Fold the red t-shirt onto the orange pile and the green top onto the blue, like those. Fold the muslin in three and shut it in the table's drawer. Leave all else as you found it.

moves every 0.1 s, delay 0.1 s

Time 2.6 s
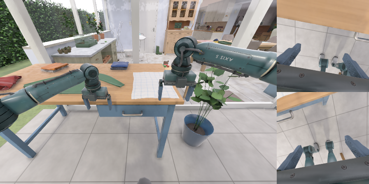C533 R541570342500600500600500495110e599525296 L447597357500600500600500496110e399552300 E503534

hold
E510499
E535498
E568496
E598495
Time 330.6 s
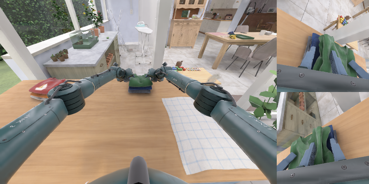C539 R523601423466561572588548501042e562557311 L485601422532560573587451501042e444555312 E500539

R507497499 L493497499
R509496499 L491496499
R510495499 L490496498
R512495499 L489496498499500500500e487493500
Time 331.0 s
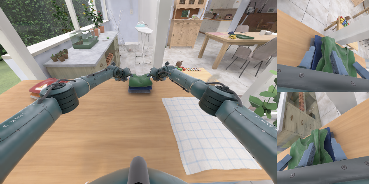C539 R527600422466561572588548501042e566556311 L482600422532560573587451502042e438554312 E500539

R511495498 L488495498
R513493497499499500500 L487492497499501501500
R513490496499499499500 L487490496
R513488496 L487488495499501501500
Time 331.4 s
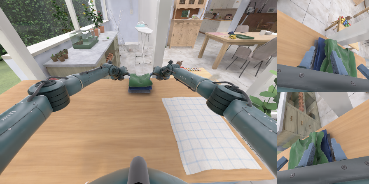C539 R532596421465561571588548501042e573555311 L476597420532561572588452502042e432551312 E500539

R512488495499500499500 L488487495499501501500
R510485492498499498500 L490485492498501502500
R507481488498499498500 L493482488498501502500
R506480486498499498500 L494480486498501502500
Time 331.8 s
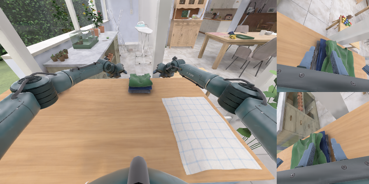C539 R537590417466564569589546501042e582551309 L472590417532564570589454501042e424546310 E500539

R505482487498499498500 L494482486498501502500
R503489492 L496489492
L499496497
hold
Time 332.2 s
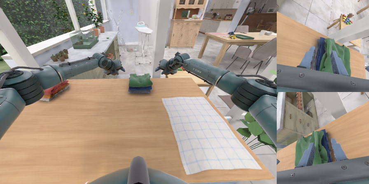C539 R538585414467565568590544501042e587548308 L470585413531566569590456501042e418542309 E500539

hold
hold
hold
R489503504501500501493 L511503504501499499493
R479506507503501503485 L521506508503498497486
